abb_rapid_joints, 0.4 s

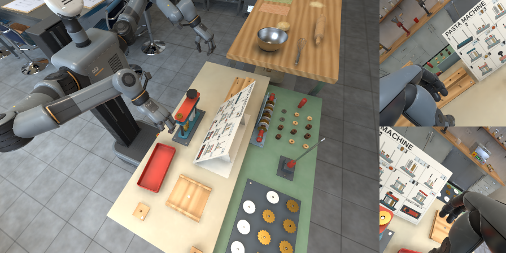R joints 96 84 -80 134 72 -78 85, 533 -163 282, 0 0 -100, 98 -18 0, 62, tips 17 7 124, 27 86 125, 6 86 125, -13 40 67. L joints 81 117 -72 134 87 -57 44, 503 342 284, 0 1 -100, -100 1 0, 36, tips 17 -21 123, 26 -73 124, 6 -73 124, -13 -40 66. Torso joints 610. Base. Camera 813 -449 857, -26 47 -85, 91 42 -5
T_ROB_R: MoveAbsJ [96.5,84.1,-80.4,134.2,71.8,-78.0,85.3], vmax, fine, tool0;
T_ROB_R: g_MoveTo 62.2;
T_ROB_R: Set_thumb [16.6,7.1,123.9];
T_ROB_R: Set_index [27.1,85.9,124.8];
T_ROB_R: Set_middle [5.6,85.6,124.9];
T_ROB_R: Set_ring [-13.1,40.3,66.8];
T_ROB_L: MoveAbsJ [81.3,116.6,-71.8,134.5,86.9,-57.2,43.6], vmax, fine, tool0;
T_ROB_L: g_MoveTo 35.7;
T_ROB_L: Set_thumb [16.8,-20.6,123.4];
T_ROB_L: Set_index [25.9,-72.8,124.5];
T_ROB_L: Set_middle [5.6,-72.9,124.3];
T_ROB_L: Set_ring [-13.1,-40.2,66.3];
Set_torso [610.0];
Set_base [0.0,0.0,0.0];

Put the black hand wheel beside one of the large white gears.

Stop;
